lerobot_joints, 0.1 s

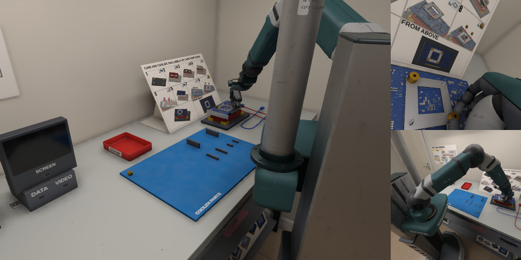R joints -29 56 81 6 0, 653 343 65, 0 0 -100, 88 48 0, 3, tips 18 34 107, 18 58 108, 6 44 69. Torso joints 714. Base. Camera -473 200 478, 87 25 -43, 29 -96 2
{"j1.pos": -28.8, "j2.pos": 55.9, "j3.pos": 81.0, "j4.pos": 6.1, "j5.pos": 0.1, "grip.pos": 3, "thumb_x.pos": 17.5, "thumb_y.pos": 33.6, "thumb_z.pos": 106.6, "index_x.pos": 18.3, "index_y.pos": 58.5, "index_z.pos": 108.5, "middle_x.pos": 6.4, "middle_y.pos": 44.5, "middle_z.pos": 69.5, "t1.pos": 714.5, "forward.pos": 0.0, "left.pos": 0.0, "turn_left.pos": 0.0}

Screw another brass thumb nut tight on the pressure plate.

{"j1.pos": -28.8, "j2.pos": 55.9, "j3.pos": 81.0, "j4.pos": 6.1, "j5.pos": 0.1, "grip.pos": 8, "thumb_x.pos": 18.1, "thumb_y.pos": 31.1, "thumb_z.pos": 106.1, "index_x.pos": 17.9, "index_y.pos": 61.9, "index_z.pos": 108.3, "middle_x.pos": 6.3, "middle_y.pos": 44.5, "middle_z.pos": 68.8, "t1.pos": 714.5, "forward.pos": 0.0, "left.pos": 0.0, "turn_left.pos": 0.0}
